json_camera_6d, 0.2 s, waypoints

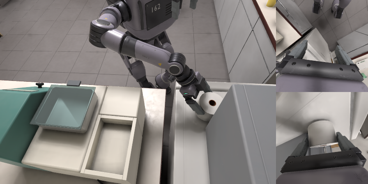R 264 38 642, 64 65 42, 49 -76 43, 93. L 198 -349 687, 12 56 82, 80 -54 26, 94. Camera 648, -12 -56 -82
{"right": {"position": [0.264, 0.038, 0.642], "rotation": [-0.591, 0.068, 0.804, 0.492, -0.759, 0.426], "gripper": 0.093}, "left": {"position": [0.198, -0.349, 0.687], "rotation": [-0.588, -0.627, 0.511, 0.800, -0.542, 0.256], "gripper": 0.094}}

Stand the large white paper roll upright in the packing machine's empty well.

{"right": {"position": [0.251, 0.018, 0.625], "rotation": [-0.585, 0.079, 0.807, 0.492, -0.756, 0.431], "gripper": 0.084}, "left": {"position": [0.198, -0.350, 0.687], "rotation": [-0.588, -0.626, 0.512, 0.800, -0.542, 0.256], "gripper": 0.094}}
